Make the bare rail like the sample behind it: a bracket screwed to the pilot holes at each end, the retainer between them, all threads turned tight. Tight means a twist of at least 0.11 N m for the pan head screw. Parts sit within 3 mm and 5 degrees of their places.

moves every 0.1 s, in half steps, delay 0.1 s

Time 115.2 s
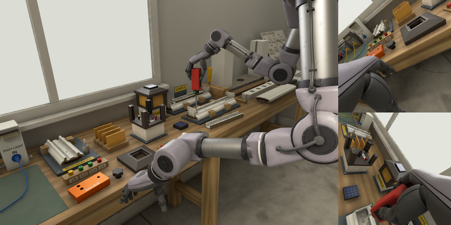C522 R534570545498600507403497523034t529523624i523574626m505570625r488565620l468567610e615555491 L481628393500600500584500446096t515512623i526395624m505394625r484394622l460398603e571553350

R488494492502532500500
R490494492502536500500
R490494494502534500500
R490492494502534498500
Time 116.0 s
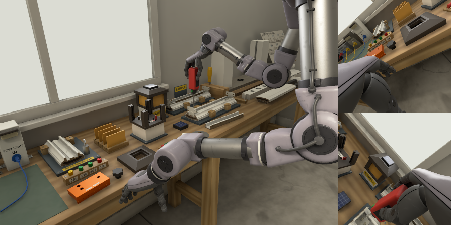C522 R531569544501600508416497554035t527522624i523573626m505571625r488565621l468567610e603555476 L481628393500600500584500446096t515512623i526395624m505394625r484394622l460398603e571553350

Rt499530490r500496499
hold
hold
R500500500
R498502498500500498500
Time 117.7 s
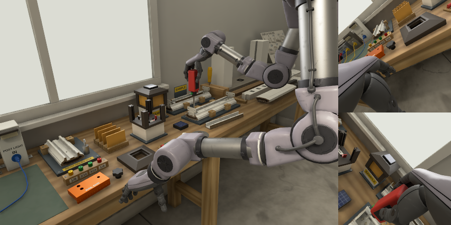C522 R530573544502600508416497554034t527523624i523573626m505571625r488565621l468567610e604555475 L480627394500600500584500446096t515512623i526395624m505394625r484394622l460398603e571552350

R504516496498502498500
R504514496
R504512496
hold
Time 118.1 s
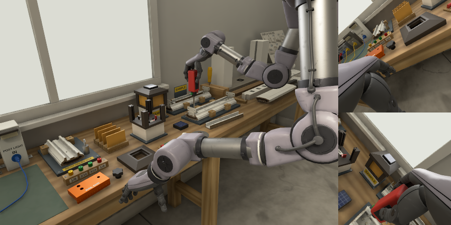C522 R531573543502600508416498555034t527523624i523573626m505571625r488565621l468567610e604555475 L480628394500600500584500446096t515512623i526395624m505394625r484394622l460398603e571553350

hold
hold
R502510498
R502512498
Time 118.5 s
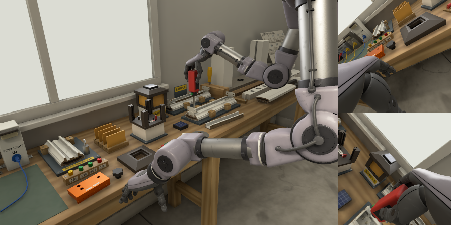C522 R531573543502600508416498555034t527523624i523573626m505571625r488565621l468567610e604555475 L480627393500600500584500446096t515512623i526395624m505394625r484394622l460398603e571553350

hold
Rt497529490i498480495r500496498
hold
R502512498500502498500
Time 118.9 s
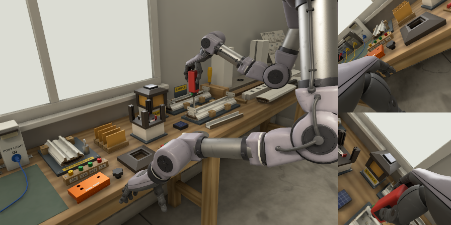C522 R531573543502600508417498555035t527522624i523573626m505571625r488565620l468567610e604555475 L480627393500600500584500446096t515512623i526395624m505394625r484394622l460398603e571553350

hold
hold
R504512496
hold
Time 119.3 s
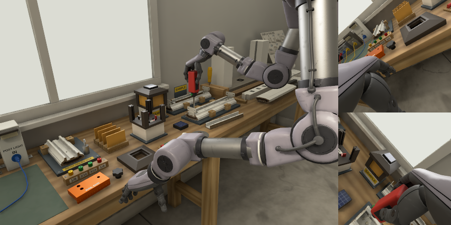C522 R531574543503600508417498556035t526522624i523573626m505571625r488565620l468567610e604555475 L480627393500600500584500446096t515512623i526395624m505394625r484394622l460398603e571553350

R504512498
hold
R504512498
hold
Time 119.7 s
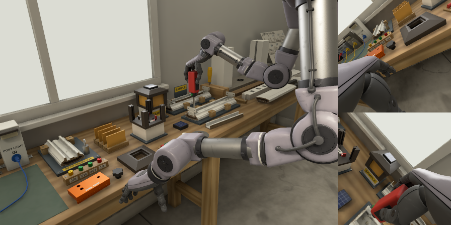C522 R531574543502600508417498556035t526522624i523573626m505571625r488565620l468567610e604555475 L480627393500600500584500446096t515512623i526395624m505394625r484394622l460398603e571553350

R502512498
R502512498
R504512498500502498500
R504512496
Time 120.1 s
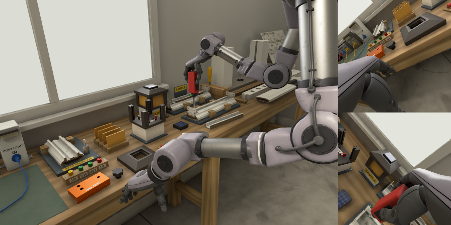C522 R531574544503600508417498556035t526522624i523573626m505571625r488565620l468567610e604555475 L480627393500600500584500446096t515512623i526395624m505394625r484394622l460398603e571553350

hold
R502512498
R504514498
hold
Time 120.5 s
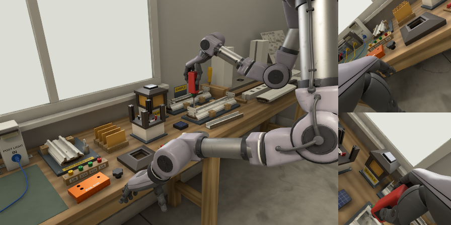C522 R531575544503600508417498556034t526522624i523573626m505571625r488565620l468567610e604555475 L480627394500600500584500446096t515512623i526395624m505394625r484394622l460398603e571553350

hold
hold
hold
R502510498500502500500
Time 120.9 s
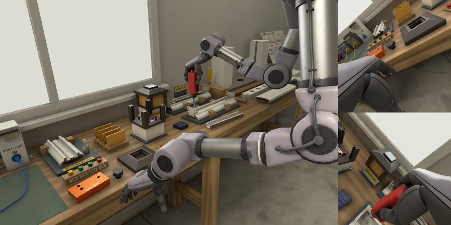C522 R531575543503600508417498556035t525522624i523573625m505571625r488566620l468567610e604555474 L480627393500600500584500446096t515512623i526395624m505394625r484394622l460398603e571553350

R502512498
Rt501530490r500496499
hold
R504512498
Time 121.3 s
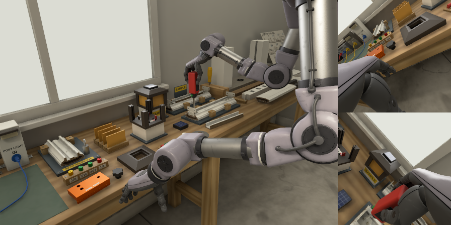C522 R530575543502600508417497556036t521521624i523572625m505572625r487568621l468567610e604555474 L480627393500600500584500446096t515512623i526395624m505394625r484394622l460398603e571553350

R500498500500500500500t505531490i498483496
hold
R502500502t511533489i498485496m499492498
hold
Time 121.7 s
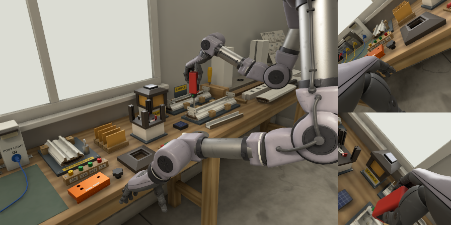C522 R530575543502600508416498555037t518520624i523571625m505572625r487569621l468567610e604555475 L480627393500600500584500446096t515512623i526395624m505394625r484394622l460398603e571553350

hold
R500500500500504500500
R500498500500492500500t512534489m499492498r500493497
R500494500500478500500
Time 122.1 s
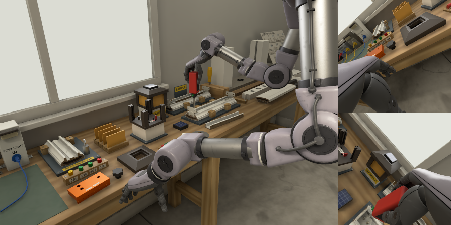C522 R531575543502600508414498552036t520520624i523571625m505572625r487568621l468567610e605555476 L480627393500600500584500446096t515512623i526395624m505394625r484394622l460398603e571553350

R500492500500470500500
R498490498500468502500
R498486500500470502500t506530489i498481495m499492498r500496499
R498482500500474502500
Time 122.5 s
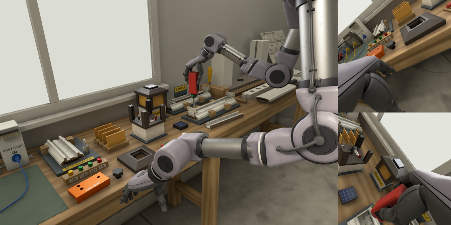C522 R531574543500600508404498527034t530523624i523574626m505571625r488564619l468567610e609556483 L481627393500600500584500446096t515512623i526395624m505394625r484394622l460398603e571553350

R498480502500480502500t501532489i497475494m499489498r500498500l500499500
R500486500500488500500t497531490m499490498r500498500l501496500
R502490500500494498500i497474493m499490497r500500501
R500490500
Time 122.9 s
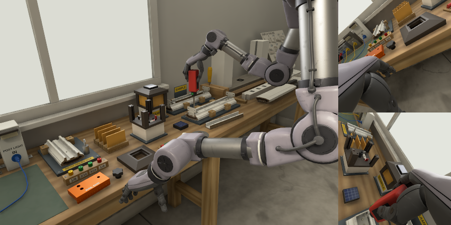C522 R531572543499600508402497519033t532523624i523573626m505569626r488563619l468564610e610555487 L481627393500600500584500446096t515512623i526395624m505394625r484394622l460398603e571553350

Rt495533489r500499500
hold
hold
R500498500
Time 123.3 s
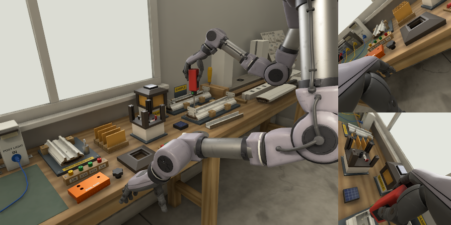C522 R531571543499600508402498519033t530522624i523573626m505569626r488563620l469563610e609555487 L481627393500600500584500446096t515512623i526395624m505394625r484394622l460398603e571553350

hold
R500494500500504500500t495533488i498476493
R500488500500512502500
R500480500502522502500
R498476500502530500500
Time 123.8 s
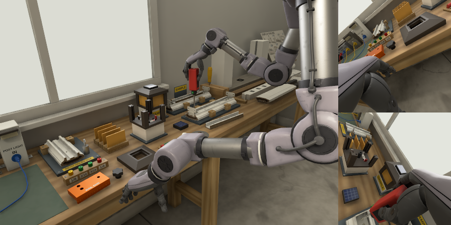C522 R531569543499600508403497525034t529522624i523573626m505569626r488563620l469563610e608555485 L481627393500600500584500446096t515512623i526395624m505394625r484394622l460398603e571553350

R498472500502536500500
R498470502502536500500
R511474522502534500500
R526482545502528500500t496533488r500497500
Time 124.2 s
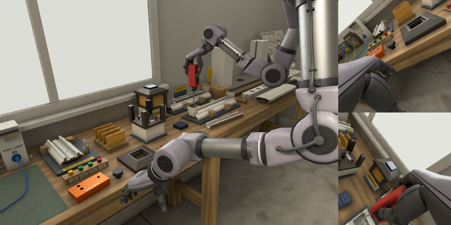C522 R531563544501600510414496550034t528522624i523573626m505569626r488564620l469563610e602554479 L480627393500600500584500446096t515512623i526395624m505394625r484394622l460398603e571553350

R545488572502522500500
R555492588500518500500
R562496594500518500500
R560496596500516500500i498477493r501496499
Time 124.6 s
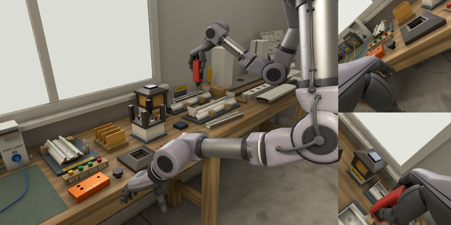C522 R540562559503599510421496562034t528522624i523572626m505569626r488564621l469563610e615553497 L481627393500600500584500446096t515512623i526395624m505394625r484394622l460398603e571553350

R560494596500516500500
R562494598502516500500
R562496596502516500500
R560496594500516500500t496534489
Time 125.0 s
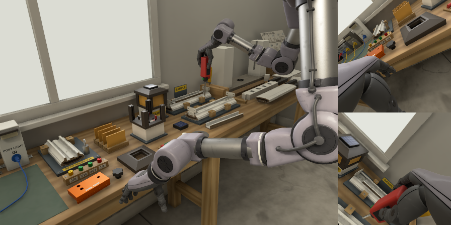C522 R555562582504599509430496572034t527521624i523572626m505569626r488563621l469563610e632545517 L481627393500600500584500446096t515512623i526395624m505394625r484394622l460398603e571553350

R560494592500516500500
R560494596500518500500
R562494596502516500500
R558496596502514500500
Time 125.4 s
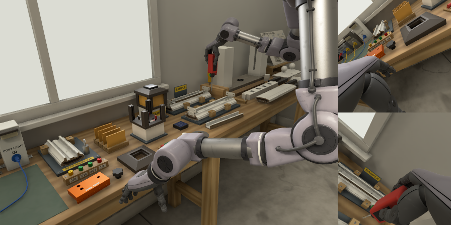C522 R566561599505600508438497579034t526521625i523572626m505569626r488564621l469563610e643534530 L481628393500600500584500446096t515512623i526395624m505394625r484394622l460398603e571553350

R554500596502506500500
R550504598500498500500i498478494r501495498
R544508594500488500500
R538510591502482500500
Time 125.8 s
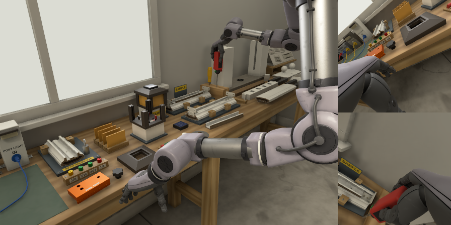C522 R579562622505600508439497579034t526521625i523572626m505569626r488563620l469563610e644525538 L481627393500600500584500446096t515512623i526395624m505394625r484394622l460398603e571553350

R527510571502482500500
R518506549502488500500
R507502526502494500500
R502500510
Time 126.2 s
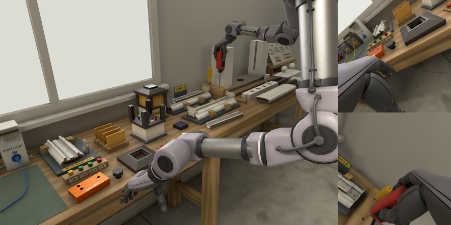C522 R583564633504600509432496574034t526521625i523571626m505569626r488563620l469563610e638521542 L480627393500600500584500446096t515512623i526395624m505394625r484394622l460398603e571553350

hold
hold
R496506498500508498500
R494516496498518498500
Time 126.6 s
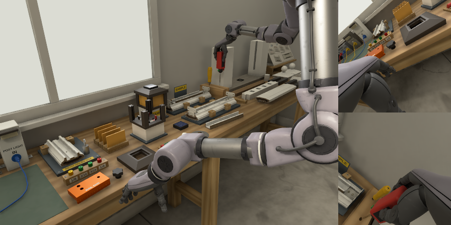C522 R583564634505599509433496575034t526521625i523571626m505569626r488563620l469563610e638522541 L481628393500600500584500446096t515512623i526395624m505394625r484394622l460398603e571553350

R494528496498516498500
R498536498
R500542502
R500542502
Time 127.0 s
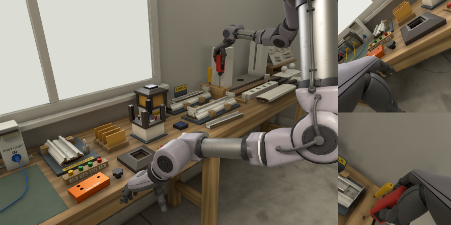C522 R582571633506600508439498579034t526521625i523571626m505569626r488563620l469563610e634525539 L480627393500600500584500446096t515512623i526395624m505394625r484394622l460398603e571553350

R498542500
R500542500
R500536500
R500528500
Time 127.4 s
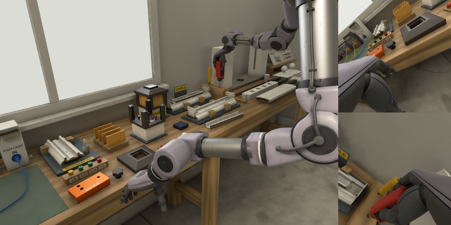C522 R582580633506600508439498579034t526521625i523571626m505569626r488563620l469563610e630528538 L480627393500600500584500446096t515512623i526395624m505394625r484394622l460398603e571553350

R500514500
hold
hold
R500502502t499527492i498484496m500493497r500496499
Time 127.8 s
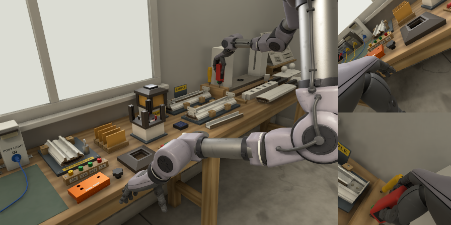C522 R582583633506600508439497579034t526521625i523571626m505569626r488563620l469563610e629528537 L481627393500600500584500446096t515512623i526395624m505394625r484394622l460398603e571553350

Rt499509498i499495499m500498499r500499500
R500500500t500499500i500501500m500501500r500501500
Rl500501500
Ri500501500m500501500r500501500l500502500
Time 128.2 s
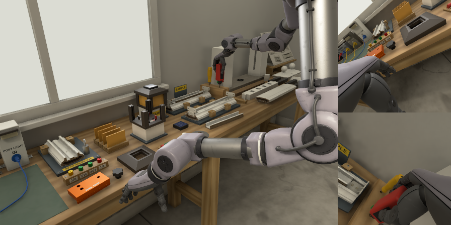C522 R582583633506600508439497579038t527518625i523573626m505570626r488564620l469563610e629528537 L480628393500600500584500446096t515512623i526395624m505394625r484394622l460398603e571553350

Rt499500500i500501500m500501500r500501500
Rt500498500i500503500m500503500r500504500l499504500
Rt496495500i501505500m500506500r499507500l498508500
Rt492494499i501506499m500508499r499514501l497513500
Rt491493499i501507499m500510499r499514501l497512500
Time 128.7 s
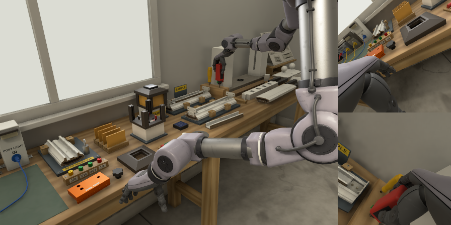C522 R582583633506600508439497579048t523514625i523578626m505576626r487572621l467572610e629528537 L480627393500600500584500446096t515512623i526395624m505394625r484394622l460398603e571553350

Rt493496500m500507500r499511501l498510499
Rl499507499
hold
Rt499500500r500501500
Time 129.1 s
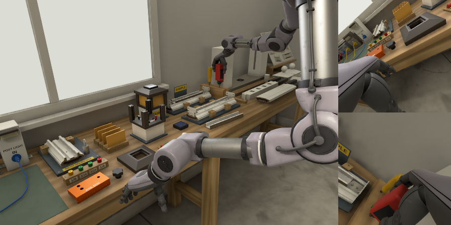C522 R582583633506600508439497579058t516510624i524583625m505583626r486583622l464583609e629528537 L480627393500600500584500446096t515512623i526395624m505394625r484394622l460398603e571553350

hold
hold
R500478500
R500452500
R500428500
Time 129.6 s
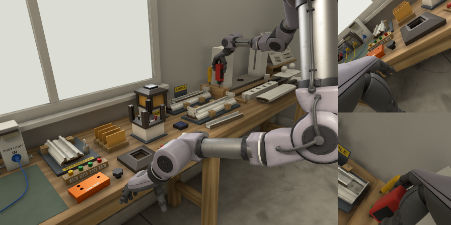C522 R582579633506599508439497579058t516510624i524583625m505583626r486583622l464584609e631527538 L480627393500600500584500446096t515512623i526395624m505394625r484394622l460398603e571553350

R500418494
R489438466
R477464433
R468490405
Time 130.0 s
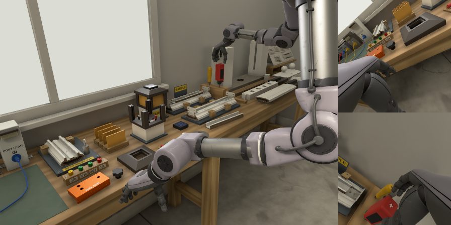C522 R579565624506599508439497579058t516510624i524583625m505583626r486583622l464584609e640526538 L480628393500600500584500446096t515512623i526395624m505394625r484394622l460398603e571553350

R466502393t500501500i500499500m500499500r500499500l500499500
R472518393498500502500
R480534395
R490552394496502502500
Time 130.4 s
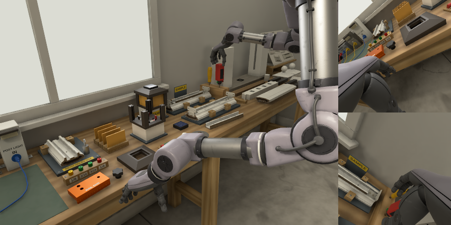C522 R574569604506599508439497579057t516511624i524582625m505582626r486583622l464583609e649532529 L480627393500600500584500446096t515512623i526395624m505394625r484394622l460398603e571553350

R494558400496502502500
R496562400494502502500
R496562398
R498560402496500504500
